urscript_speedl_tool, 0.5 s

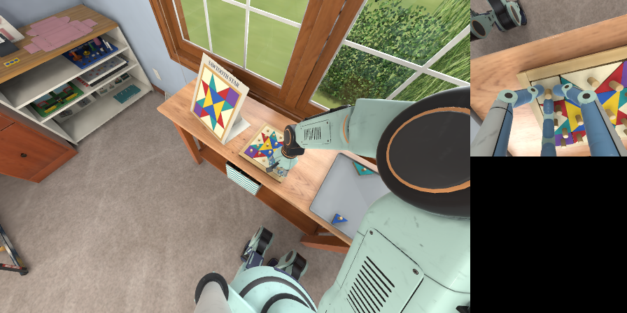R 194 648 263, 0 100 0, -14 0 99, 18, tips 0 -17 147, 15 8 147, -15 8 146. Base. Camera 689, 0 90 44, 100 0 0

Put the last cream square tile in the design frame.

speedl(in_tool([-0.003, -0.003, -0.049, 0.00, 0.00, 0.00]), a=5)
rq_move(192)
set_thumb([0.000, -0.022, 0.000])
set_index([0.018, 0.010, 0.000])
set_middle([-0.020, 0.012, 0.000])
set_base([0.000, 0.000, 0.000])
